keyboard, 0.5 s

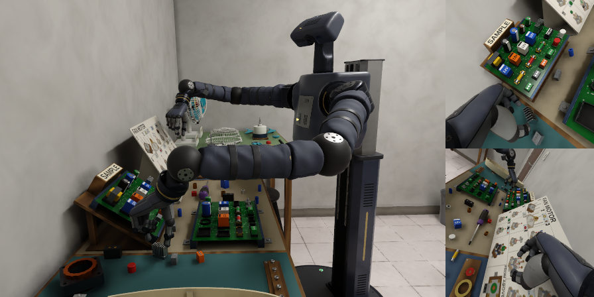R -188 208 1270, 0 100 0, -36 0 -93, 16, tips 15 25 124, 15 68 125, 6 44 74, -10 40 66, -21 39 60. L -164 349 639, 0 100 0, 88 0 -47, 25, tips 15 -19 125, 15 -75 125, 6 -44 75, -10 -40 66, -21 -39 60. Base. Camera 401, -1 21 98, 100 3 0

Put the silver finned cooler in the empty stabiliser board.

R> x1 L> d3 f18 w5 x10 thumb 0 -7 0 index 0 4 0
